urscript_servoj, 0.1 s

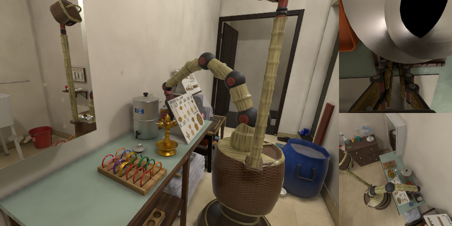R joints 18 27 24 74 -5 70 -16, 591 -210 38, -27 0 -96, 0 -100 0, 11. Torso joints 34. Base. Camera 32 1035 501, 42 -86 -29, -90 -44 2
servoj([0.3215, 0.4753, 0.4147, 1.2924, -0.0886, 1.2153, -0.2808])
rq_move(234)
set_torso([0.034])
set_base([0.000, 0.000, 0.0000])

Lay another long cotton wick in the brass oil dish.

servoj([0.3212, 0.4789, 0.4157, 1.2908, -0.0885, 1.2126, -0.2805])
